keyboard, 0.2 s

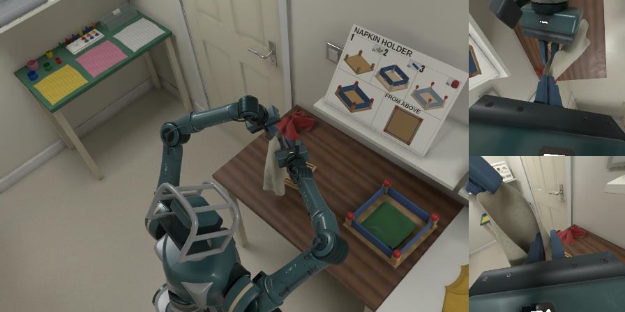R 8 1249 1033, -23 23 95, 97 -1 24, 16. L -25 1148 1009, 33 89 32, -93 37 -8, 2. Base. Camera 2369, -11 78 61, 99 14 0

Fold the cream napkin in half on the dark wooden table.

R> f10 s1 L> x2
